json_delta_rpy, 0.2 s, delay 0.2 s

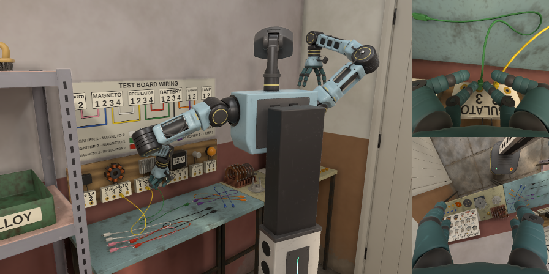R 265 -393 625, 0 0 -100, 0 100 0, 112, tips 19 -66 131, 19 66 131, -19 66 131, -19 -66 131. L 440 389 123, 32 14 -94, -40 92 0, 29, tips 19 23 109, 19 -23 109, -19 -11 133, -19 11 133. Base. Camera -946 686 692, 90 -37 -22, -38 -93 -1

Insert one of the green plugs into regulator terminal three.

{"right": {"position": {"x": -0.3, "y": -0.1, "z": 0.0}}, "left": {"position": {"x": 2.9, "y": 1.6, "z": -1.5}, "grip": 0.27}}
